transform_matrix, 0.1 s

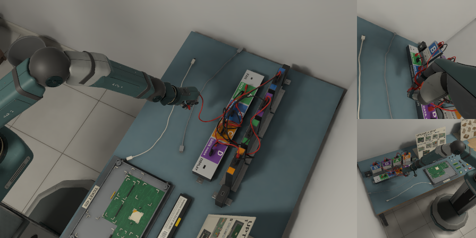R 571 -401 137, -1 0 -100, 78 -63 -1, 0, tips 16 37 124, 16 55 125, 6 45 63. Base. Camera -9 -798 1431, 35 28 -89, 49 -87 -7
matrix: 0.628 0.778 -0.012 0.571 0.778 -0.628 -0.002 -0.401 -0.009 -0.008 -1.000 0.137; gripper: 0.000; thumb: 0.016 0.037 0.124; index: 0.016 0.055 0.125; middle: 0.006 0.045 0.063
base: 0.000 0.000 0.000

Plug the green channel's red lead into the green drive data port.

matrix: 0.628 0.778 -0.009 0.569 0.778 -0.628 -0.002 -0.401 -0.007 -0.006 -1.000 0.138; thumb: 0.017 0.047 0.121; index: 0.018 0.044 0.121
base: 0.028 0.000 -0.002
